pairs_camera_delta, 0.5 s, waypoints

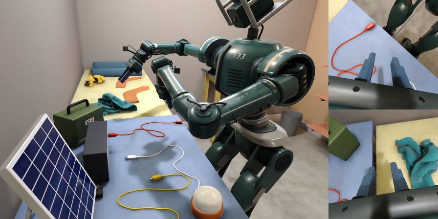R -218 -153 1160, -65 76 6, -36 -37 86, 30. L 42 -9 967, 26 73 63, 67 33 -66, 32. Base. Camera 490, 2 -92 -38

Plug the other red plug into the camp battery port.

R: position x=+0 y=-3 z=+3 rotation rx=+0.0 ry=+0.0 rz=+0.1 | L: position x=-6 y=+27 z=+109 rotation rx=+0.0 ry=+28.4 rz=+2.6
